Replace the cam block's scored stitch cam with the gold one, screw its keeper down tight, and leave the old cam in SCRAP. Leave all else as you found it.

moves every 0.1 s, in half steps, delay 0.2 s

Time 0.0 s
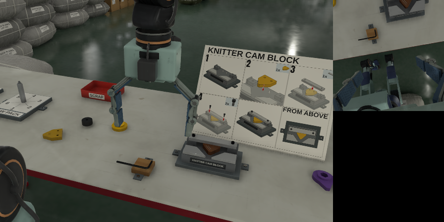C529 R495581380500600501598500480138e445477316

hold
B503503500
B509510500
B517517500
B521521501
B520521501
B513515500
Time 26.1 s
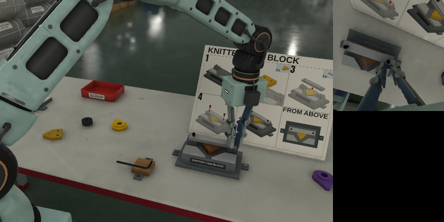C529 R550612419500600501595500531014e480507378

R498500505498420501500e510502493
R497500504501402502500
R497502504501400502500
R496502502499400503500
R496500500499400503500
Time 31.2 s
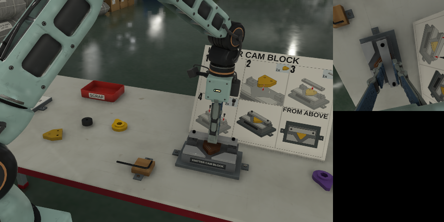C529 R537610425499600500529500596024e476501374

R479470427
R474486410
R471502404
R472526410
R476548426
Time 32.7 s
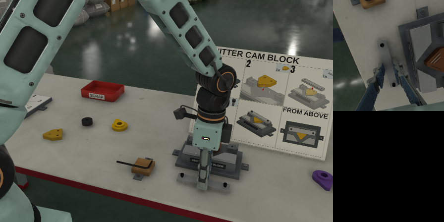C529 R528627395500600500529500596024e474495364

hold
hold
R500498500500500500500
hold
hold
hold
R500500500500500500518
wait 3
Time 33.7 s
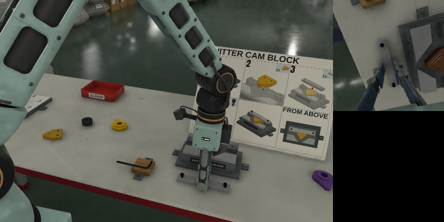C529 R528627395500600500529500596027e474495364

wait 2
R500500500
R500494500
R500484500
R500474500
R500462500503512501516
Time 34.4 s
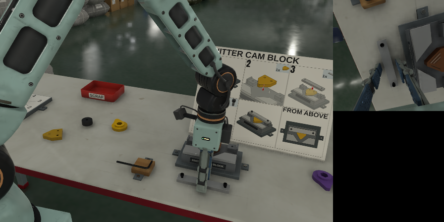C529 R528626395500600500529500596042e473494363

R500448500511538499500
R503440510519564497500
R507438530523582501500
R515446553528592505500
R522468570530594509500
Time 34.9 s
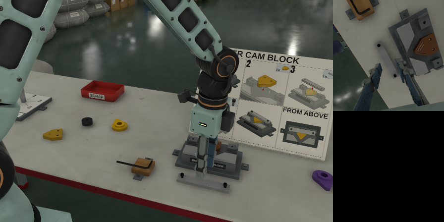C529 R528613397503599510561491579048e465487357

R524488582532592512500
R526502586532590517500
R524510578531584520500
R517522552528568519500
R509526529521546514500
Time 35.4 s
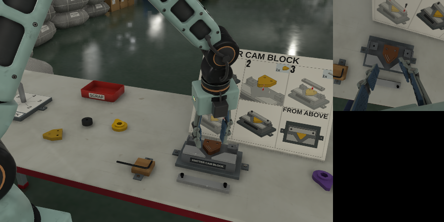C529 R534607417509594533599490500058e466489361

R503516510510522506500
hold
hold
hold
R501510502
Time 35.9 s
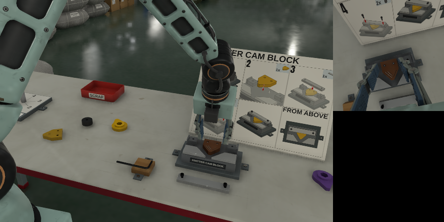C529 R536611422512591540596500471058e469491362

R501518502
R501520502
R500518500
R500514500
R500510500
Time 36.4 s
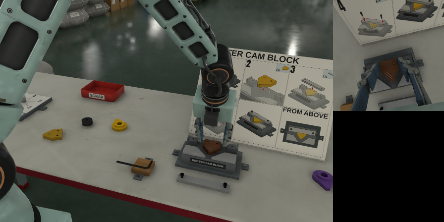C529 R536615423512591540596500471058e471492363

hold
R500502500
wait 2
R500500500500500500460
R500500500500500500460
R500502500502500499460
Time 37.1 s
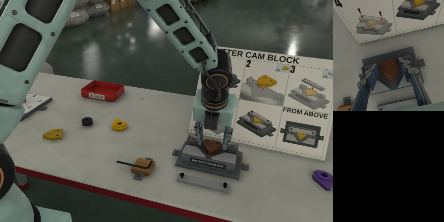C529 R536616423512591541596500471058e472493363

R500502500500500500460
R500502500500500500490
R501502502500500500490
R501498502500500500490
R500492500
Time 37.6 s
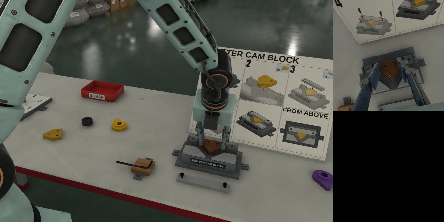C529 R536616423512590541596500471049e472493363

R500482500
R500472500
R495466507
R483462518500498500500
R464464538500496500500
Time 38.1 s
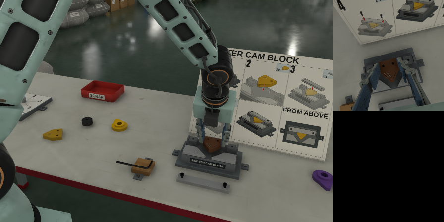C529 R536612423512590541596500471049e469491362

R441476564500494500500e460490522
R427488580500494500500e459496529
R421492586500494500500
R419494587500494500500
R419496587500494500500
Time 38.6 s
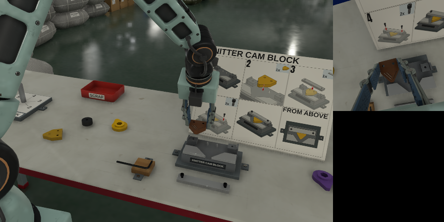C529 R522606438510591541597500475049e459489367

R418498585500494500500
R420496584502494499500
R419498587502494499500
R421498586500494500500
R420498584501494502500
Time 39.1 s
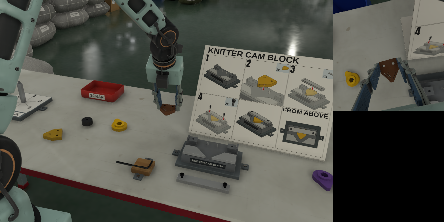C529 R499605462508591541598500481049e449491377

R420498584503494501500
R420498584502494499500
R421498586502494499500
R421500586502494499500
R420500584502494499500e458540548
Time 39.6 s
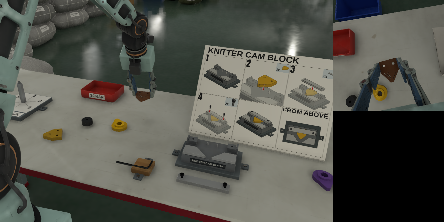C529 R477605486506591542599500486049e439498389

R420500584502494499500e458544548
R419500587502494499500
R419504587503494501500
R419506587503492501500
R422510583503492501500
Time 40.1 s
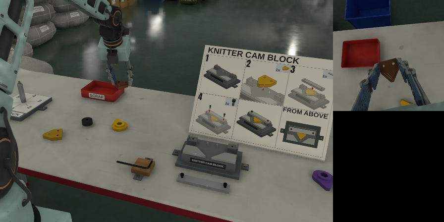C529 R455606509504591542600500492049e429512402

R427518576502494499500
R446530556
R471538531503496501500
R492530511
R501512502
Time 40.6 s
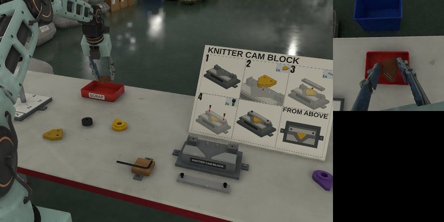C529 R437612528502591541600499497049e424531413

hold
R502498499
hold
R502506504
R503520510
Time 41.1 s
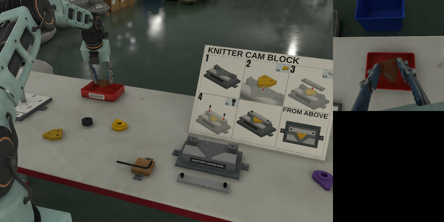C529 R437615529501591543600500498049e425531414

R503530514499502498500
R503530514
R500526509
R502524504
R500516500
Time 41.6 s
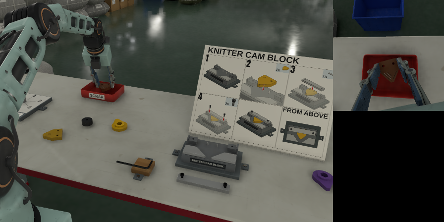C529 R437622532502591542600499497049e426539417

R500510500
R500504500
hold
hold
hold
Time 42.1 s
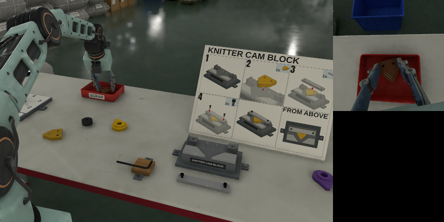C529 R437625532502591542600500497049e426541417

hold
R500500500500500500514
hold
hold
hold
R499498498
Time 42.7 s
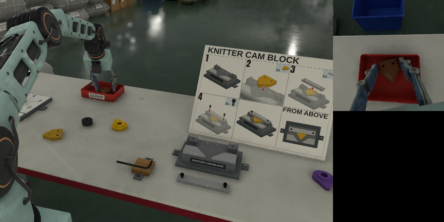C529 R437625532502591542600500497063e426541417

R499486498
R500472500
R500458500
R499450498500502500511
R497450486497510504500
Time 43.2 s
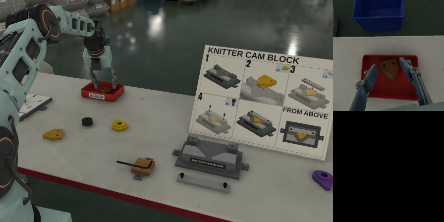C529 R437620532502591542600500497064e426538416

R492462468493518508500
R485476438491528512500
R477486410488536516500e457420455
R474490396485538515500
R474496393484540513500
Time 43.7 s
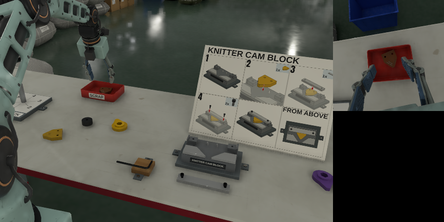C529 R434611518501593536597508476075e420523409

R473500392484542513500
R472500393484542513500
R472500393483542511500
R472502393482542509500
R471502391484542509500
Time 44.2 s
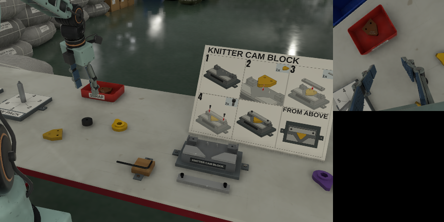C529 R426610489501597523579513440075e411506394

R472504393483542507500
R472506393482542505500e470474453
R473512394482542505500e472478456
R476520404484540504500
R482530424486534503500
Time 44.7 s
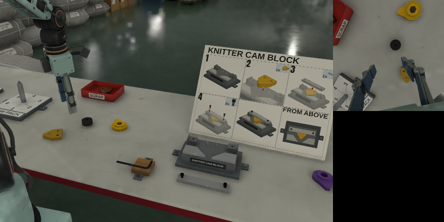C529 R418612459500600509548507413074e404496379

R487540455489526501500
R495540482491520500500
R498524496
R500508500
R500500500500500500500
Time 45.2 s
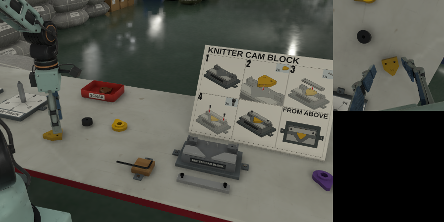C529 R415620448500600500527500404075e400497379

hold
R500502500
R498510496
R494522494500502500500
R495524496
R498522496
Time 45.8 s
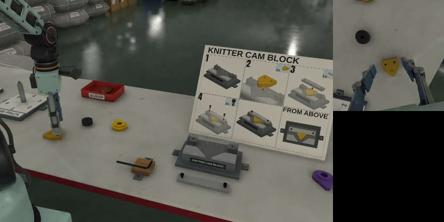C529 R415622447500600500527500404074e400498380

R499516498
R500512500
R500506500
hold
hold
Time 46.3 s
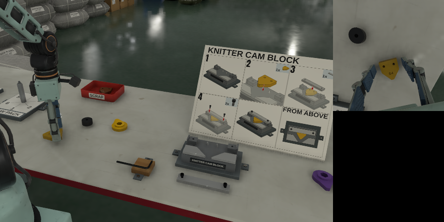C529 R415627447500600500527500404075e399500382

hold
R500500500500500500460
R500500500500500500460
R500500500500500500460
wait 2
R500500500500500500460
R500500500500500500460
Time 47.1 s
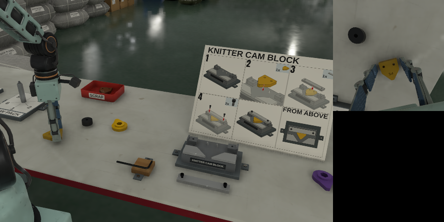C529 R415627447500600500527500404054e399499381

R500500500500500500490
R500500500500500500490
R500500500500500500490
R500494500
R500482500
R500464500500498500500
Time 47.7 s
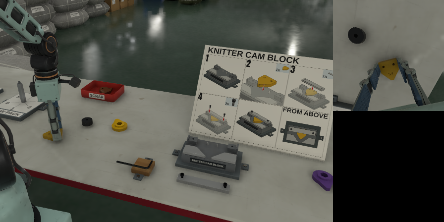C529 R415626447500600500527500404049e399499381

R502448499500492500500
R516434496500486500500
R545424491500480500500
R577434486498478501500
R599458481498476501500e546478489
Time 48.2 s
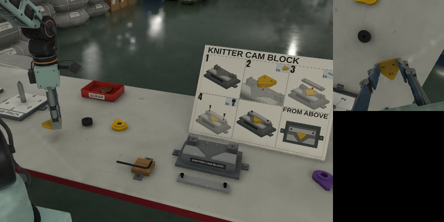C529 R419611446501600501536500407049e404492374

R610478481498476501500
R616486479500476500500
R616490479499476498500
R614492479499476498500
R614494479499476498500
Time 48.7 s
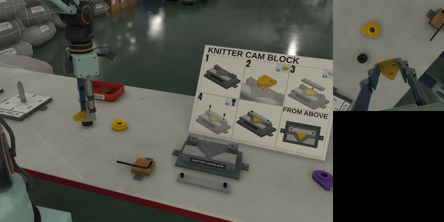C529 R449604441500600500557500418049e418488373

R614496479500476500500
R614498479500476500500
R616500479500476500500
R616498479501476497500e545516524
R614500479499476498500
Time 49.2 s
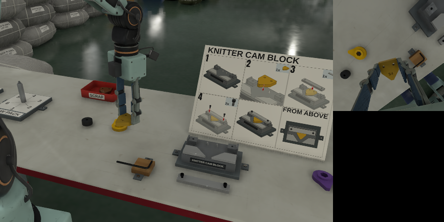C529 R481604435499600500574500433049e433489377

R614500479499476498500
R617502480500476500500
R616502479502476499500
R614504479501476497500
R609508480501476497500
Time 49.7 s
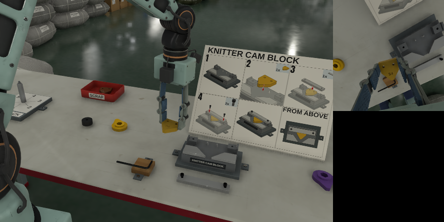C529 R513604429499600500588501452049e449496383

R601514482500478500500
R577524486500482500500
R544534492501486497500
R517530498501492497500
hold
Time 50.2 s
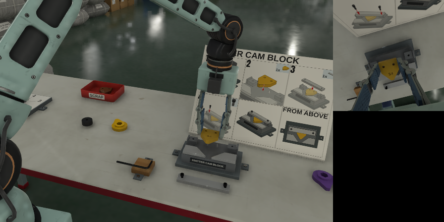C529 R537610425499600500595500470049e466505387

R500502500
hold
hold
R497500499
R496504497500498500500
R496508497e494502506
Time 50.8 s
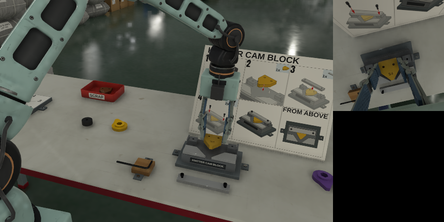C529 R537612425500600500596500471049e466505387

R497508499
R498508501
R502508499
R502510499
R500508500
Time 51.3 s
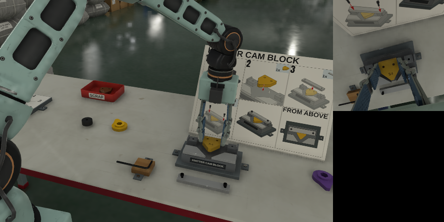C529 R537615425500600500596500472049e466506388

R498508501
R500508500
R500506500
hold
hold
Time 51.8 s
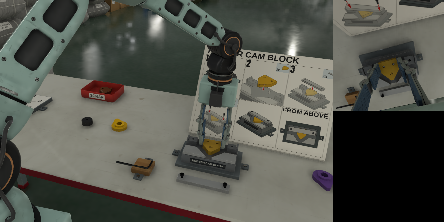C529 R537617425500600500596500472049e467507389

R500500500
hold
hold
hold
R500500500500500500510
R500500500500500500509
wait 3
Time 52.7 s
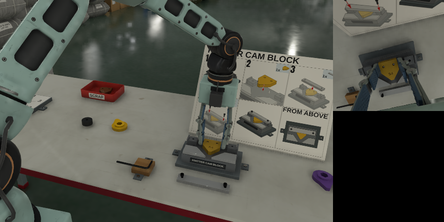C529 R537617425500600500596500471059e467507389

R500498500
R499492498
R499482498
R498472496500490500486
R498458492500468500500
R492454473500442500500
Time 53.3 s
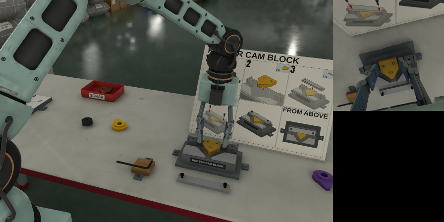C529 R536614425500600500596500473059e466505387

R481466435498416501500
R472484406498402501500
R468500394499396503500
R470518402499396503500
R479548427499400503500
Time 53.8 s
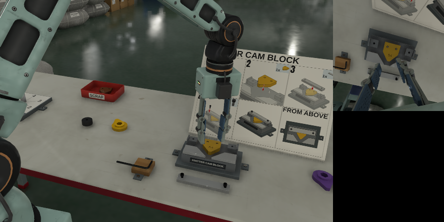C529 R532606409501600500591499542045e463492370

R485564456498412501500
R494562480498432501500e525512505
R499544494498454501500
R500522500500480500500
hold
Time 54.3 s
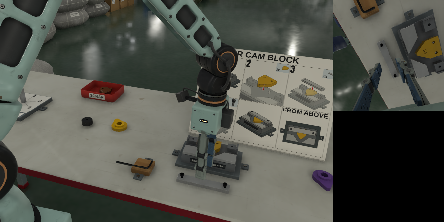C529 R528619395500600500534500594045e468492365

R500498500500500500500
hold
hold
R501512502
R502524504
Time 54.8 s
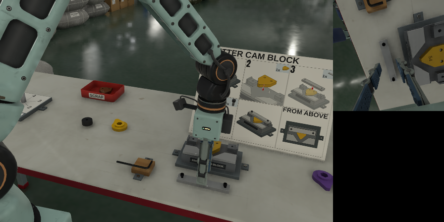C529 R527620395500600500529500596045e469492365

R501526502500502500500
R500522500
R500518500
R500514500
hold
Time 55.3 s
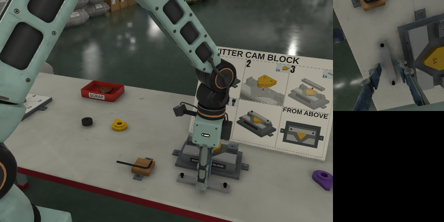C529 R528626395500600500529500596045e471494367

hold
R500500500500500500460
R500500500500500500460
R500500500500500500460
R500500500500500500467
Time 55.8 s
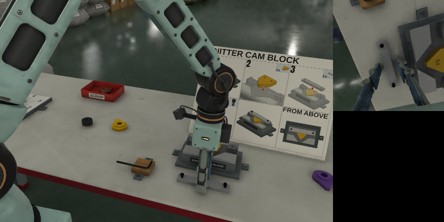C529 R528627395500600500529500596039e472495368

hold
hold
R500498500
R500486500
R500470500
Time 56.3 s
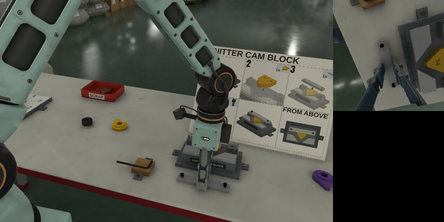C529 R528627395500600500530500596024e472495368

R500452500
R500436504
R506418520
R513412541
R524436574
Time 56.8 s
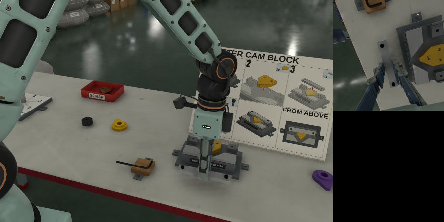C529 R528615396500600500529500596024e466490363

R531470599
R533496607e527546563
R528510594501498497500
R519524560
R511534528
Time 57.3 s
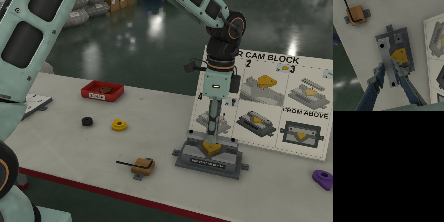C529 R535604419499600499529501596024e470498375

R503524510
hold
hold
hold
hold
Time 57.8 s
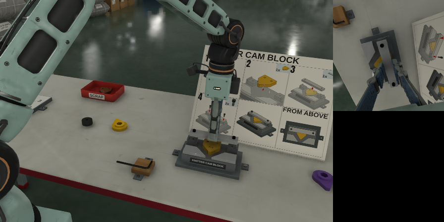C529 R537610425500600500529500596024e472501378

R500504500501500506500
R498508501503500510500
R500510500503500510500
R500506500502500508500
R500506500
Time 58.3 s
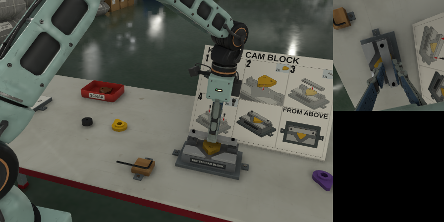C529 R537611425495600502529500596024e475503378

R502506499501500502500
R502502499
R504500498
R504498500499500498500
R504500498
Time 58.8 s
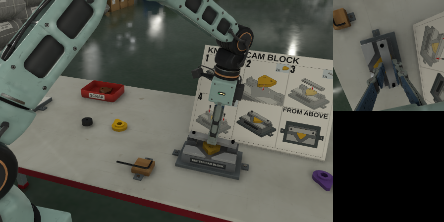C529 R537613425493600502529500596024e477505378

R504502498499500494500
R502502499498500492500
R502504499497500490500
R502504499498500492500
R500502500
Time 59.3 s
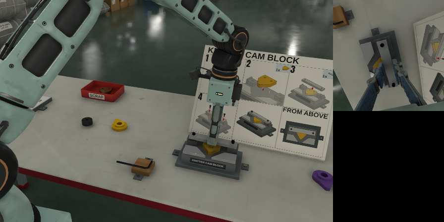C529 R537614425498600500529500596024e475504379

R500500500499500498500
hold
hold
R500502500500500500518
hold
hold
